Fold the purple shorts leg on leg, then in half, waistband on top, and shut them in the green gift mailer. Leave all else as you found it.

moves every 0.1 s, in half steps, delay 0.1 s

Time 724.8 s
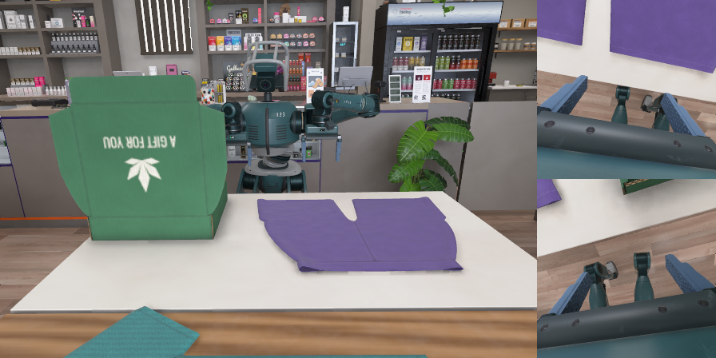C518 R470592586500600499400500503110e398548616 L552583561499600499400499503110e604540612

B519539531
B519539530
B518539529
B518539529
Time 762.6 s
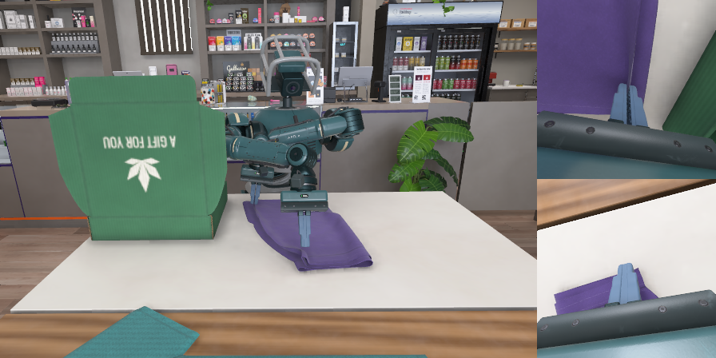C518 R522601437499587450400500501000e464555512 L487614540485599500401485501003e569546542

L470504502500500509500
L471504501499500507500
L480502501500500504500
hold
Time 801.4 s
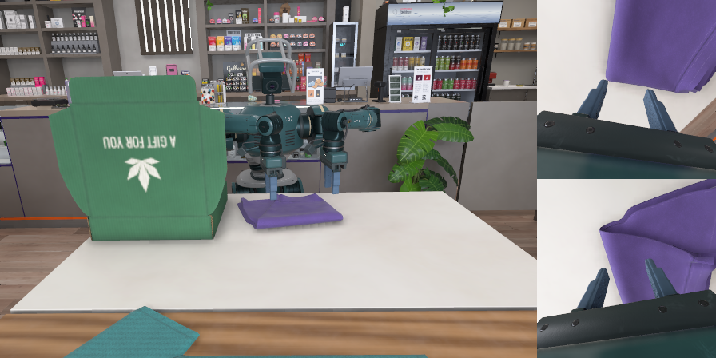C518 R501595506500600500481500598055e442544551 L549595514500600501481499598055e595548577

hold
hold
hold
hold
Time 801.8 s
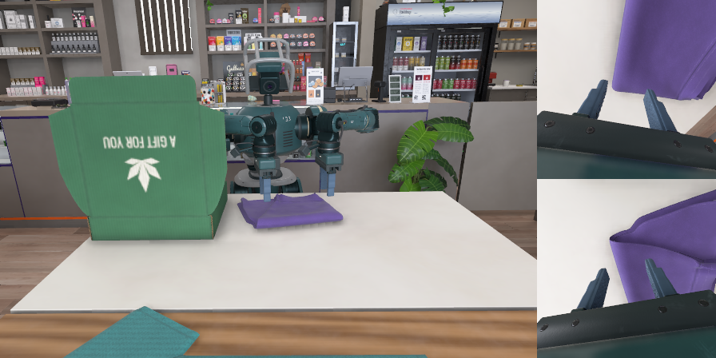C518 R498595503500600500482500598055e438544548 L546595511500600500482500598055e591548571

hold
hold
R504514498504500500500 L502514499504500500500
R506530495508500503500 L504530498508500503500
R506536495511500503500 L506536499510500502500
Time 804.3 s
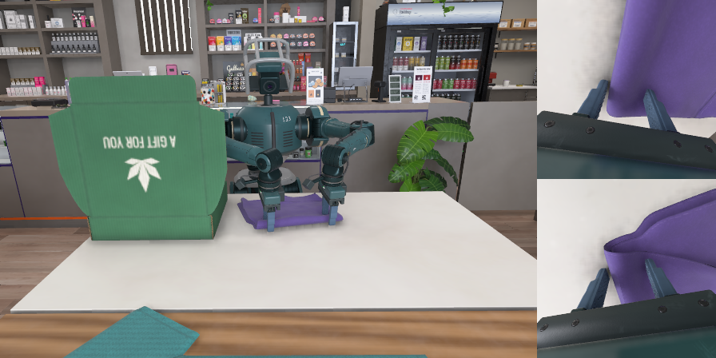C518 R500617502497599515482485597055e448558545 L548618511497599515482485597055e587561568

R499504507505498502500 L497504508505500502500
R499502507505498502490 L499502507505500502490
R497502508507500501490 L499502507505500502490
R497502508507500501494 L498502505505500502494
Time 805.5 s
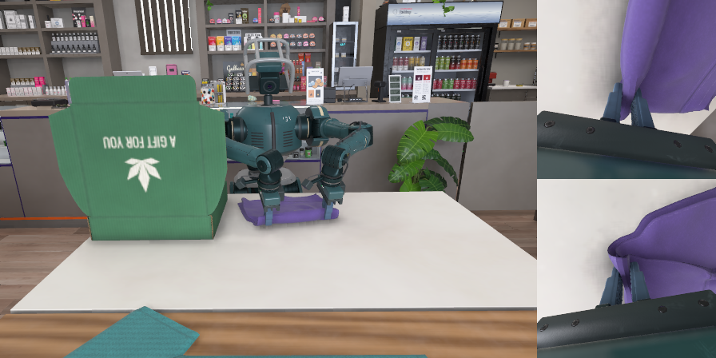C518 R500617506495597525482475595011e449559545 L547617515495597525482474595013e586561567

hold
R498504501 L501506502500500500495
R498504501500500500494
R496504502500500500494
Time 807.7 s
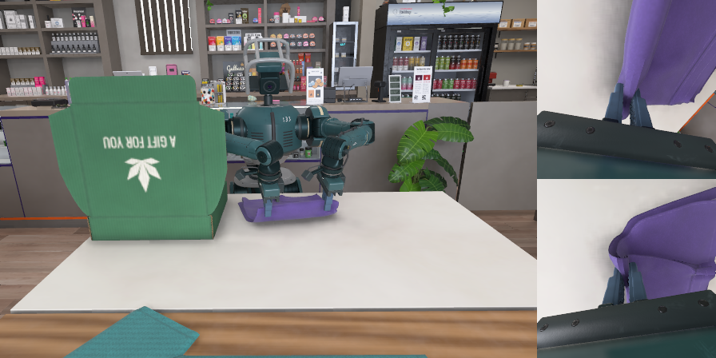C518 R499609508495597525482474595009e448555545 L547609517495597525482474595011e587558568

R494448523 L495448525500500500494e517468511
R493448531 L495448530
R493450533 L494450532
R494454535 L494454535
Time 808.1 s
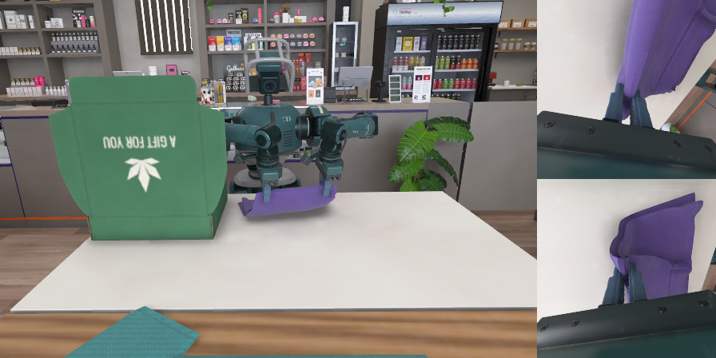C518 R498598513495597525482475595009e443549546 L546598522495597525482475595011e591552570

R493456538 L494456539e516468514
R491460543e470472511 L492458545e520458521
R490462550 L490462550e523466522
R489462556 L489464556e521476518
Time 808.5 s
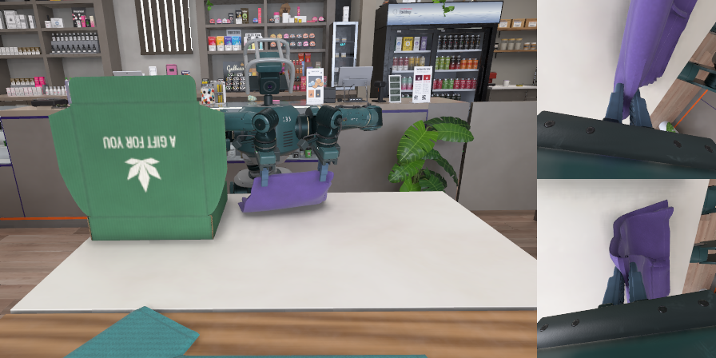C518 R496589521495597525482475595009e437543548 L544589530495597525482475595010e595545574

R489468553 L490468555e521482518
R493480533 L494480535
hold
hold
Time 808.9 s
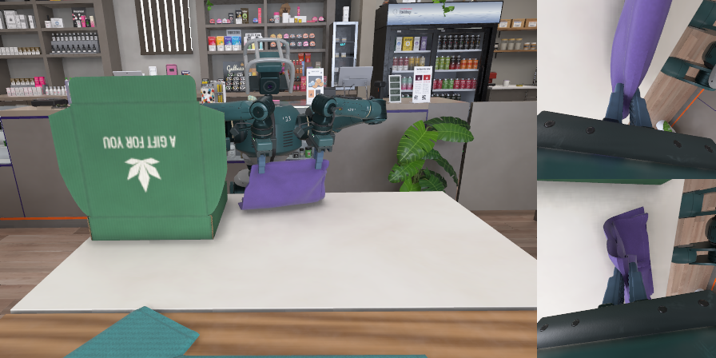C518 R494582532495597525482475595009e431539551 L542582541495597525482475595010e600541578

hold
hold
R500494500e498494501 L500494500e500494500
R500484500e498482501 L500482500e500482500
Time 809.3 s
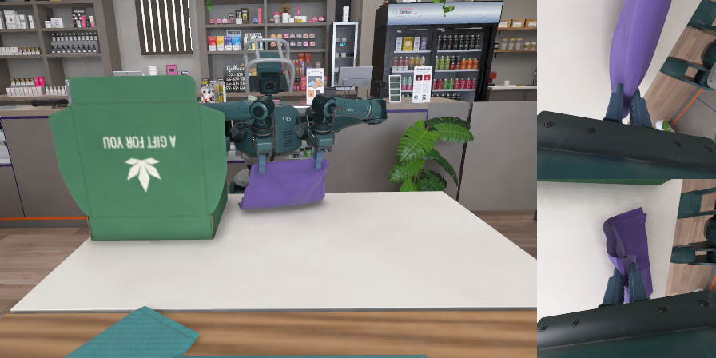C518 R494582532495597525482474595009e431539551 L542582541495597525482474595010e599541578

R498470501e498470501 L501468502e500470500
R498458501e500462500 L501458502e500462500
R500450500e501456502 L502450499e498456501
R500454500e501458502 L502452499e497456499
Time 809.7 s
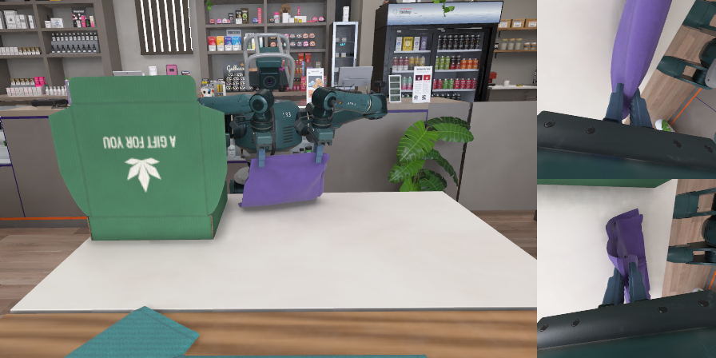C518 R494576532495597525482474595009e431533551 L542576541495597525482474595010e599535578

R500460500e500462500 L500460500e499462498
R500458500e500460500 L500458500e499460498
R500456500e500458500 L500456500e500456500
R500458500e498458501 L500458500e500458500
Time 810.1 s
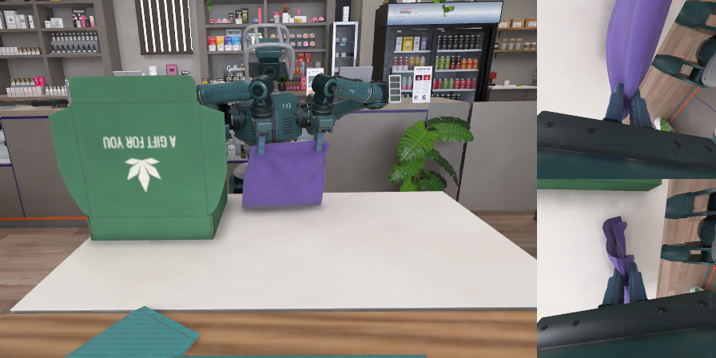C518 R494566532495597525482474595009e431524551 L542566541495597525482474595010e599526578

R500462500e498458501 L500460500e500460500
R500462500e498460501 L500462500e500460500
R498460501e498460501 L501460502e500460500
R498458501e498460501 L501460502e500460500
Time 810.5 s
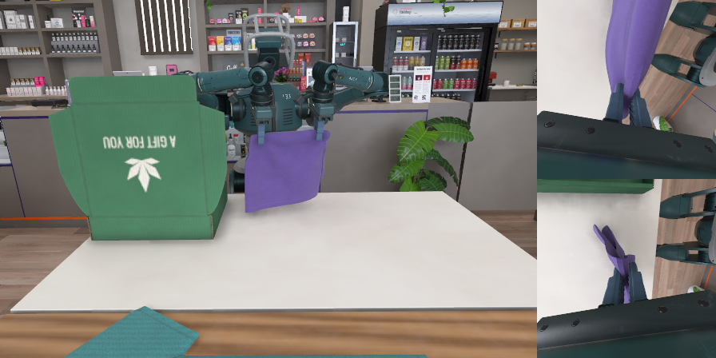C518 R494557532495597525482474595009e431515551 L542557541495597525482474595010e599517578

R500460500e500460500 L500460500e500460500
R499460498e500460500 L502460499e500460500
R499466498e499462498 L502464499e500462500
R500476500e497470499 L500476500e502468499
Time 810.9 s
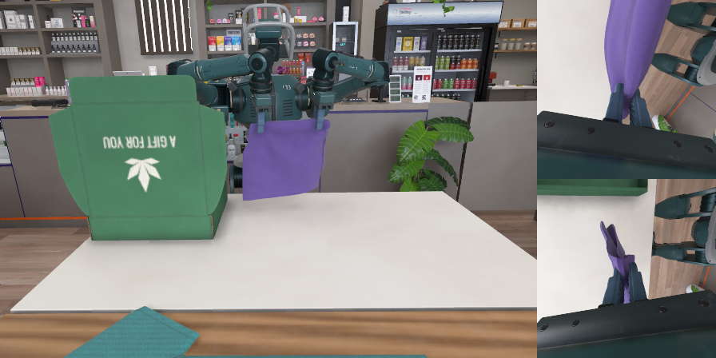C518 R494548532495597525482474595009e431506551 L542548541495597525482474595010e599508578

hold
hold
hold
hold
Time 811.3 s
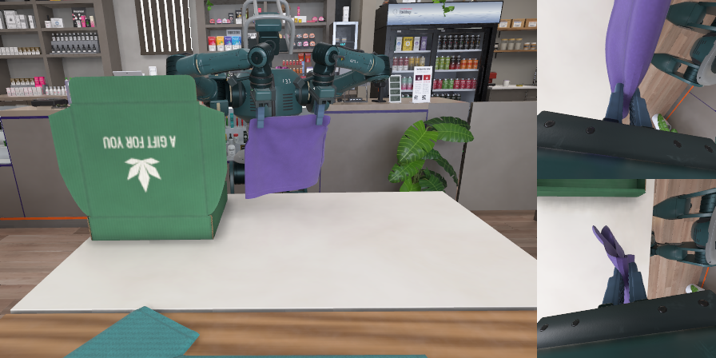C518 R494545532495597525482474595009e431502550 L542545541495597525482474595010e599504578

L501496502
hold
hold
hold
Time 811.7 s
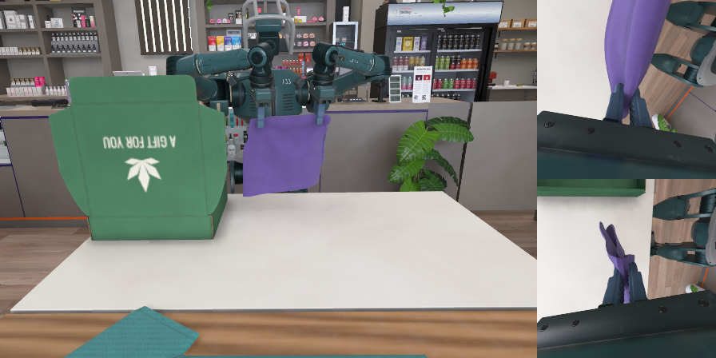C518 R494545532495597525482474595009e431502550 L542545541495597525482474595010e600504578

hold
hold
hold
hold
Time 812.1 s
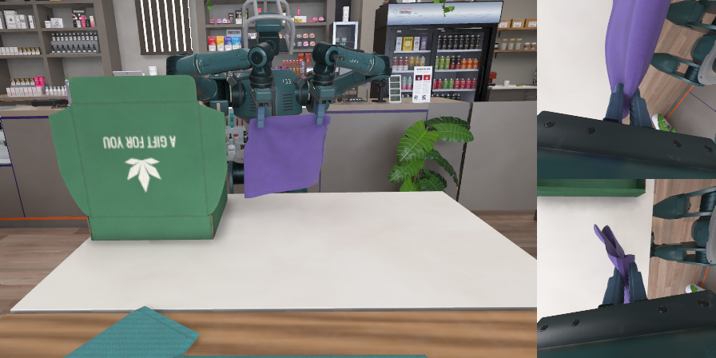C518 R494545532495597525482474595009e431502550 L542545541495597525482474595010e600504578

hold
hold
hold
hold
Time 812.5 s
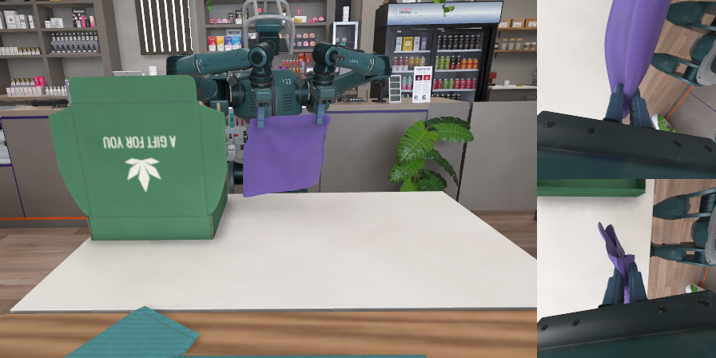C518 R494545532495597525482474595009e431502550 L542545541495597525482474595010e600504578

hold
hold
hold
hold
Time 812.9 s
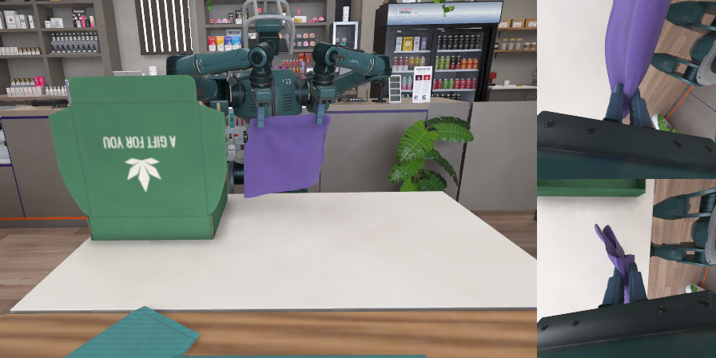C518 R494545532495597525482474595009e431502550 L542545541495597525482474595010e600504578

hold
hold
hold
hold
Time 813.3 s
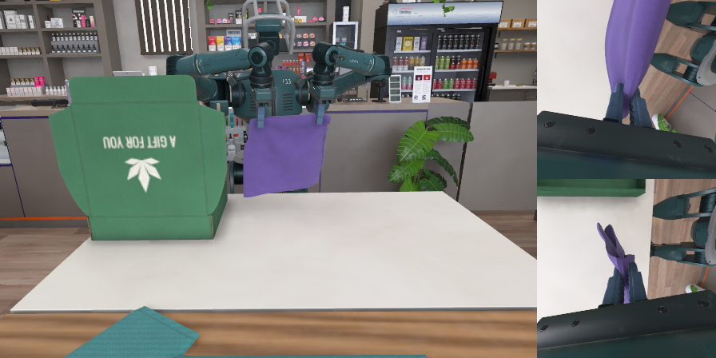C518 R494545532495597525482474595009e431502550 L542545541495597525482474595010e600504578

hold
hold
hold
hold
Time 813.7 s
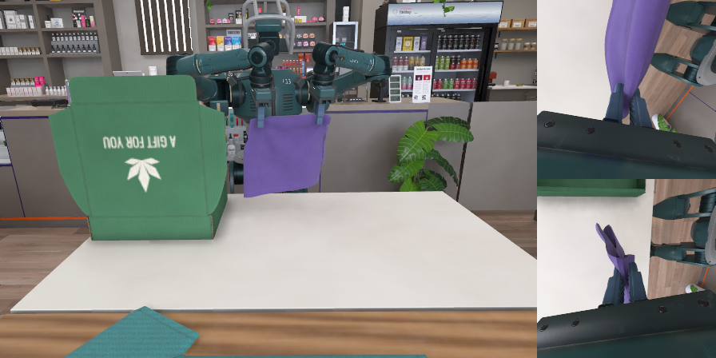C518 R494545532495597525482474595009e431502550 L542545541495597525482474595010e600504578

R498486501 L500488500
R498474501 L500474500e493478504
R500470500 L501468502e492470506
R500474500e504478507 L501472502e494474505
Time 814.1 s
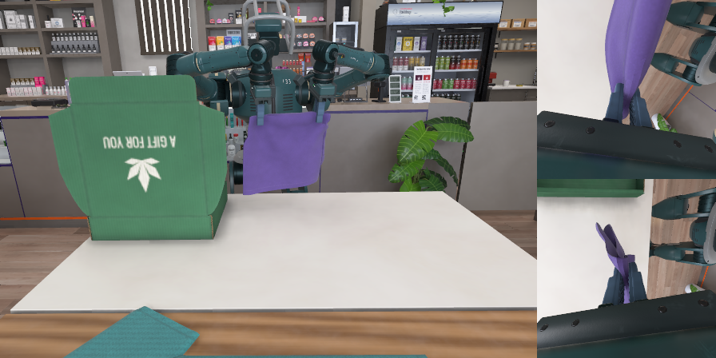C518 R494542532495597525482474595009e431501551 L542542541495597525482474595010e599502578

R500484500e501482506 L500484500e495484503
Re500492504
hold
hold
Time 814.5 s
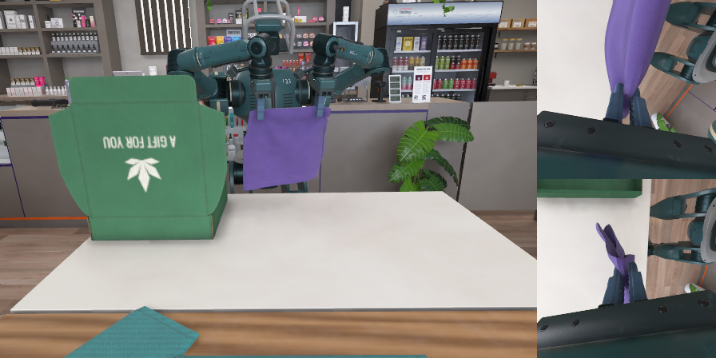C518 R494539532495597525482474595009e432497552 L542539541495597525482474595010e598498579

R498498501
B499499500
B499496498
B498491496
L500498500 B498487495
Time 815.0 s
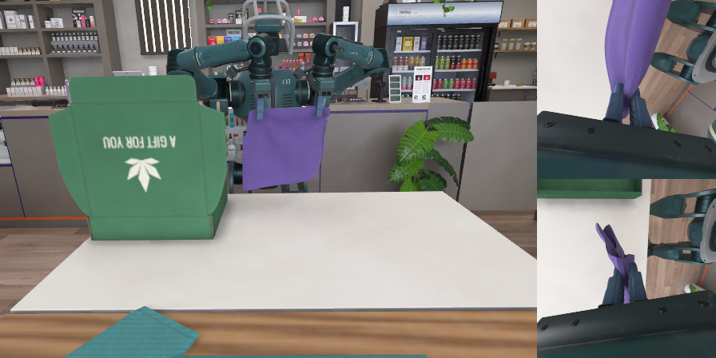C518 R494538532495597525483474595009e431497552 L541539541495597525482474595010e597498579

B497483494
B497480493
B496477491
B495474490
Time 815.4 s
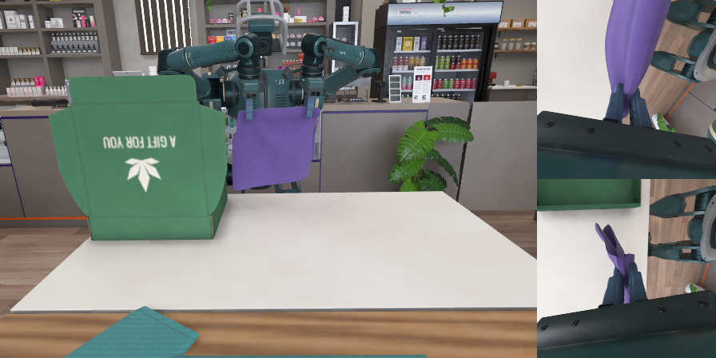C518 R484538532495597525484474595009e422497554 L532539541495597525484474595010e589498577

B494470489
B494468488
B494466487
B493465486
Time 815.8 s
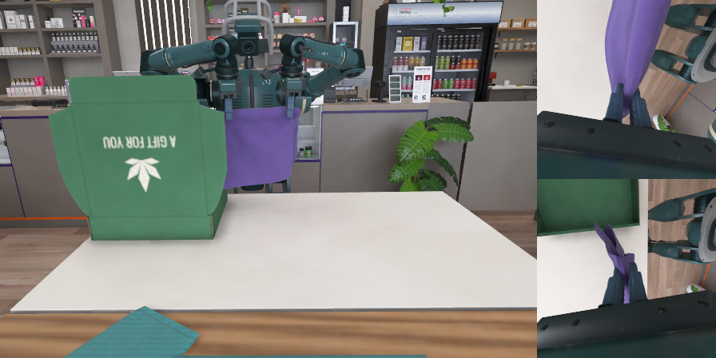C518 R467538534496597525487474596009e406497557 L516538540496597525487474596010e574498575

B493464486
B493463486
B493463486
B493463485
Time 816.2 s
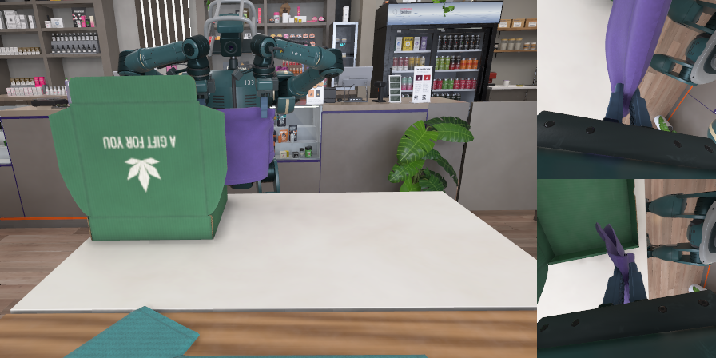C518 R446538536497597526492474596008e386497562 L495538540497597526491474596010e554498572

B494463486
B494464486
B493466487
B494468488
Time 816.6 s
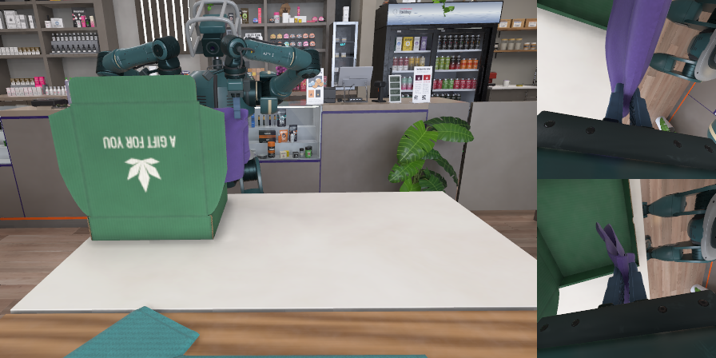C518 R425539539499597526496474597008e366497567 L473539541499597526495474597010e534498571

B494470488
B495473489
B496476491
B496479492
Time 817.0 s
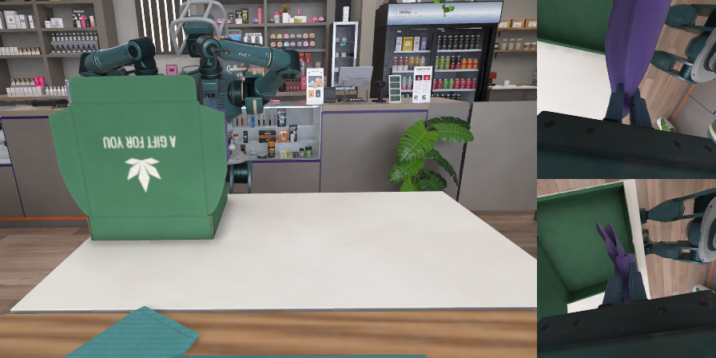C518 R407539542500597526499474597008e349497573 L456538543500597526499474597010e518498570

B497482493
B498486495
B498490496
B499494498
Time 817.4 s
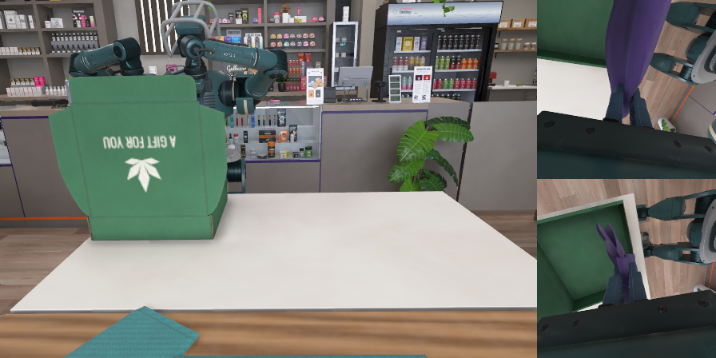C518 R397538544500597526501474597008e340497576 L445538544500597526501474597010e508498570

hold
hold
L502500499
hold
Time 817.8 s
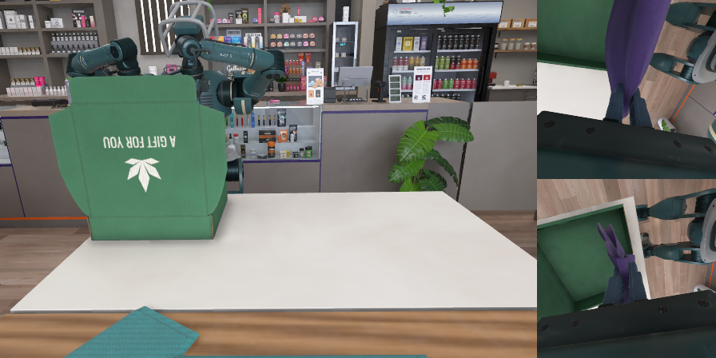C518 R395539545500597526502474597008e338497577 L444539544500597526501474597010e506498570

hold
hold
hold
R500500500 L500500500
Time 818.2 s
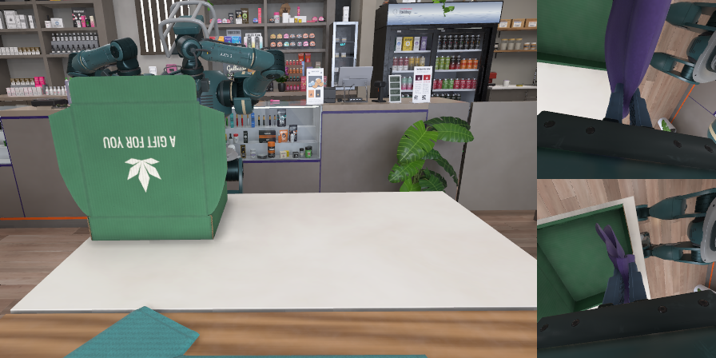C518 R395539545500597526502474597008e338497577 L444539544500597526501474597010e506498570

hold
hold
hold
hold
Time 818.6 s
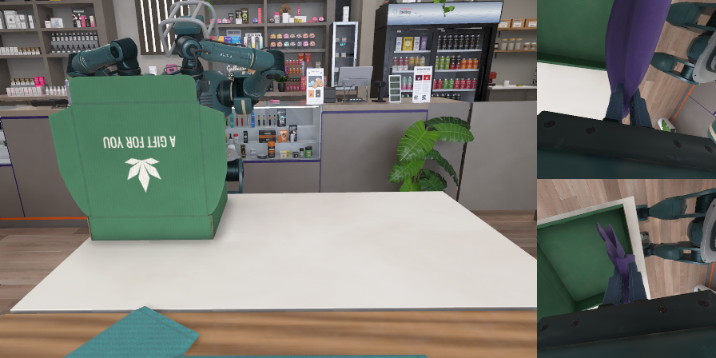C518 R395539545500597526502474597008e338497577 L444539544500597526501474597010e506498570

hold
hold
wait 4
R500520500 L501520502
R498540501 L501540502
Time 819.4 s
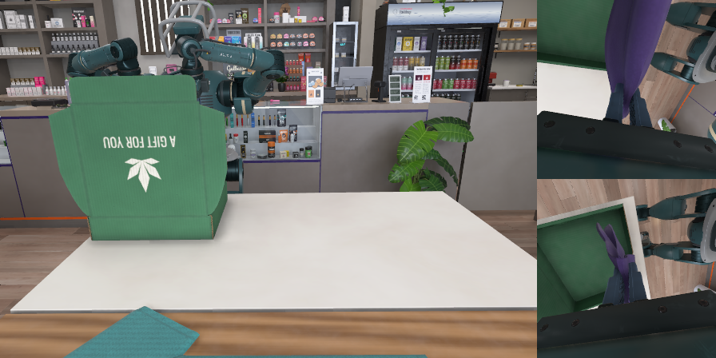C518 R395539545500597526502474597008e338497577 L444539544500597526501474597010e506498570

R498548501 L500546500
R501544502 L500544500
R501542502 L501544502
R499540503 L502542504
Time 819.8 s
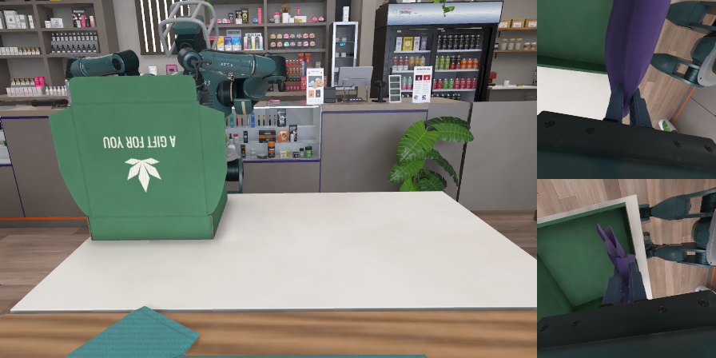C518 R395548545500597526502474597008e336502576 L444548544500597526501474597010e508503569

R499540512 L502540512e509510500
R500540521 L500538522
R498536526 L500534525
R499532523 L500532522
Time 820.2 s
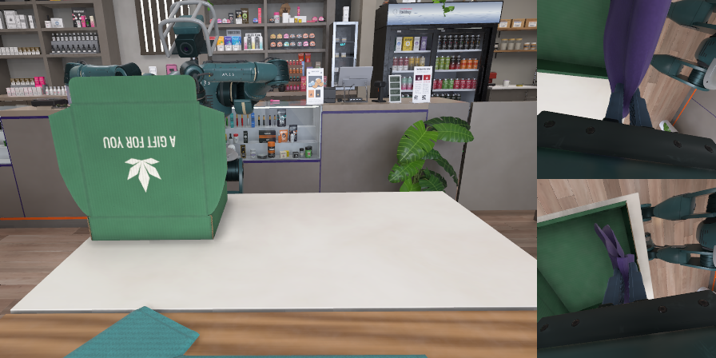C518 R395557547500597526502474597008e334506576 L444557547500597526501474597010e510506568

R500528509 L502528508
R500522491 L502522490
R500518478 L501518477
R500516470 L500516470
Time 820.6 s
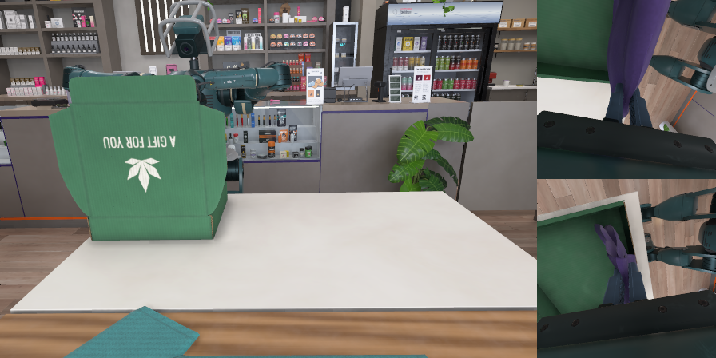C518 R395564549500597526502474597008e333509575 L444564548500597526501474597010e511509568

R498516467 L500514466
R497516465 L499516464
R499518464 L500518466
R499520464 L500518466
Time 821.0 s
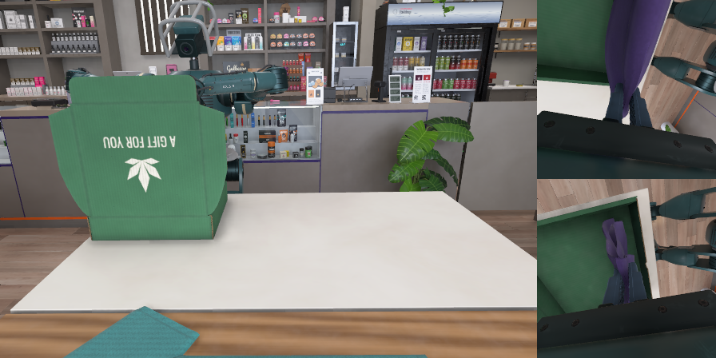C518 R395567542500597526502474597008e336511573 L444567541500597526501474597010e508512566

R499520464 L499520464e480506492
R497522465 L501520463
R498522462 L500520462
R498520462 L501520463
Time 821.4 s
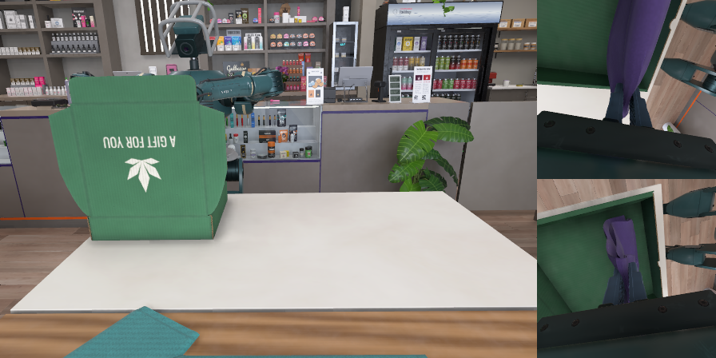C518 R395572534500597526502474596008e341515571 L444572533500597526501474597010e504514564

R500512478 L501512477
R499504494
hold
R498498501
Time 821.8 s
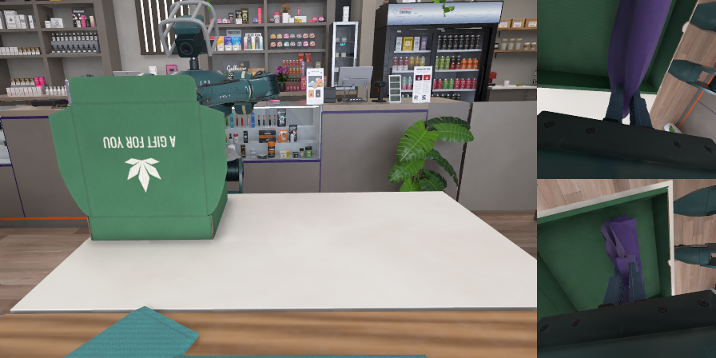C518 R395575529500597526502474597008e344517569 L444575528500597526501474597010e500517563

hold
hold
hold
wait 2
R500510487496500500500 L500510487497502499500
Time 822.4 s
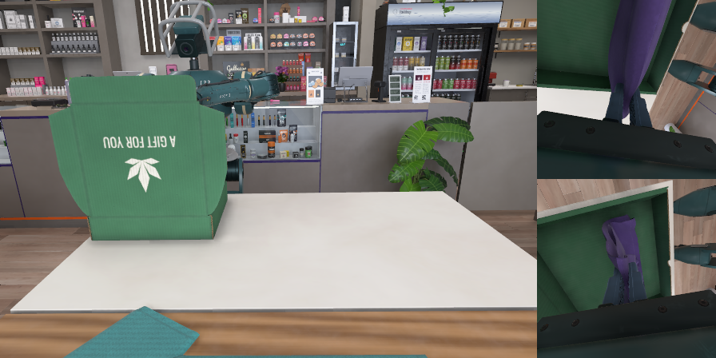C518 R395575529500597526502474597008e344517569 L444575528500597526501474597010e500516563

R500522475493500499500 L500522475493502499500
R498530470491500500500e512506496 L499530469491500500500
R498532470491500500500 L499530469491500500500
R499530469491500500500 L500530470491500500500
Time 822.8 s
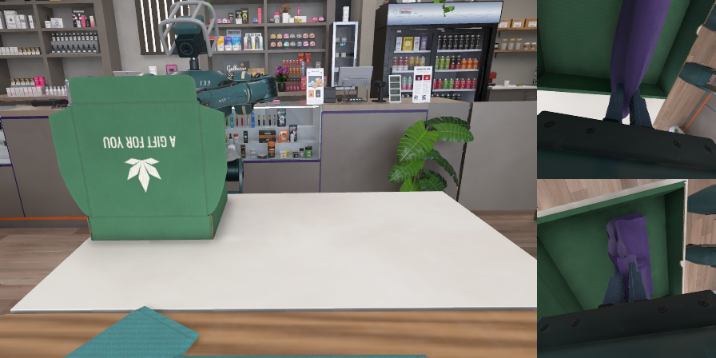C518 R395580523500598521502479598008e346518569 L443580523500598521501479598010e499518562

R499532469489500501500 L500532470489500501500
R499536469487500500500 L501536468487502500500e492508497
R498540467485500501500 L499538464484502499500
R497542465485500501500 L499540464484500499500
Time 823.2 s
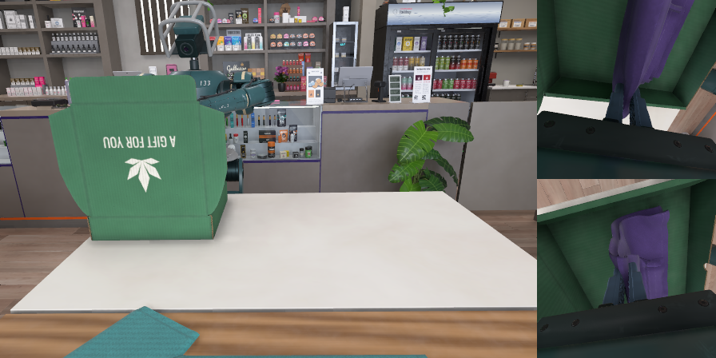C518 R395587517500599513502487599008e348521568 L443587516500599513502487599010e496521562

R499544464484500499500 L501544463485500501500
R500544466484500499500 L500544466485500501500
R498540467485500501500 L499540469484500499500
R499540471485500501500 L499538473484500499500
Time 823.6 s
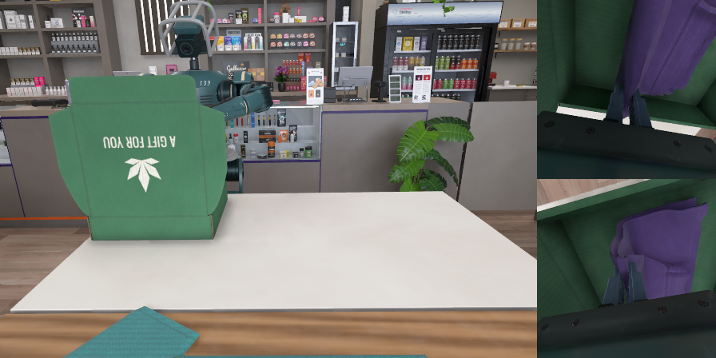C518 R395596509500600501502499600008e351526567 L443597508500600501501499600010e494526561

R499538476487500500500 L500536475487500500500
R498536479487500500500 L501536477487500500500
R498534479487500500500 L501534477487500500500
R499534480487500500500 L500534479487500500500e496512500
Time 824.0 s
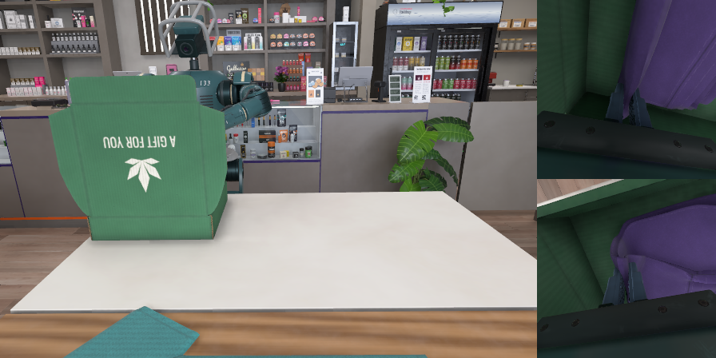C518 R395605503500600491502509600008e352530567 L443605503500600491501509600010e493530561

R499534480487500500500 L500532482487502500500e495510498
R498532483487500500500 L501530484487502500500e497510499
R500530487489500501500 L500528487488500499500
R499518494494500501500 L501518493493500499500
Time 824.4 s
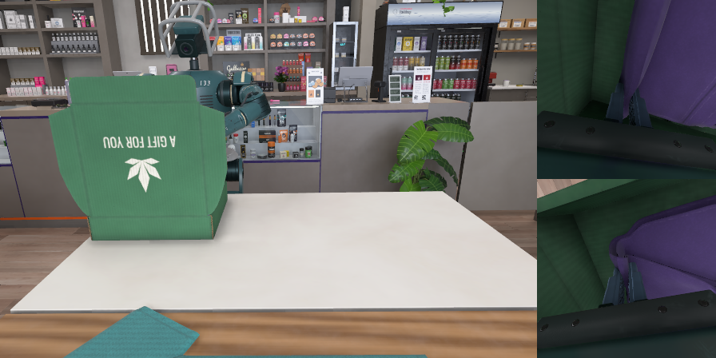C518 R395612499500598481502519598008e353534567 L443612499500598481502519598009e492533561

R499506498
hold
R500504500500500500500
hold
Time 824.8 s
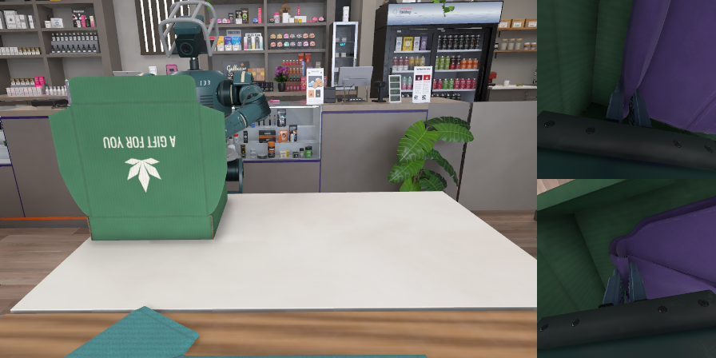C518 R395613499500598479502521598008e353535567 L443613498500598479502521598009e492534561

R499502503
R499502503
hold
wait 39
R500498500498500501500 L501496497498500501500
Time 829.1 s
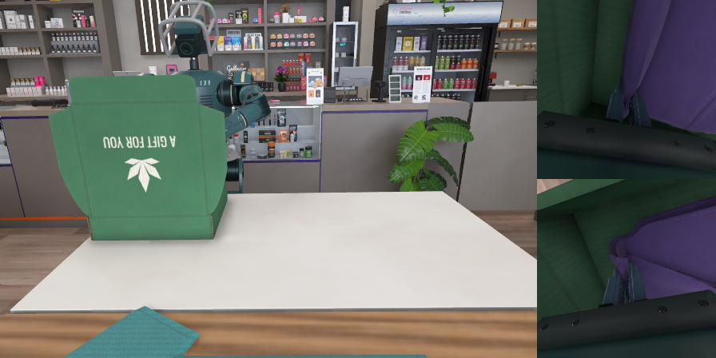C518 R395613499500598479502521598008e353535567 L443613498500598479502521598009e492534561

R499492498496500500510 L501492497496500500510
R498492496496500500509 L502490495493500499507
R500492491494500501517 L500492491493500499524
R502494490493500499500 L497496490494500501500
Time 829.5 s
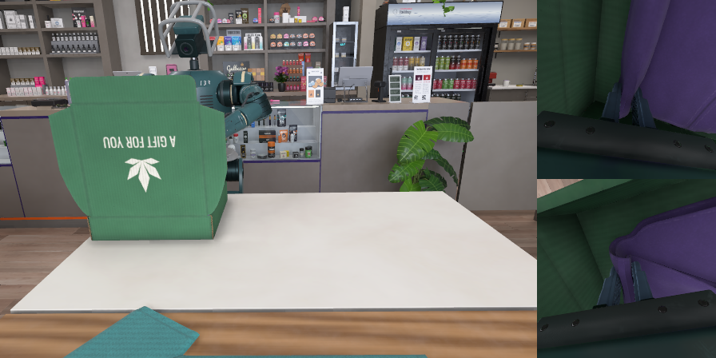C518 R394612498500597477502523597017e352534567 L443612498500597476502524597019e493533561

R502496490493500499529 L497496490492500502530
R500496491491500500500 L499496494491500500500
R501494493491500500500 L501494493493500499500
R499490498 L501490497
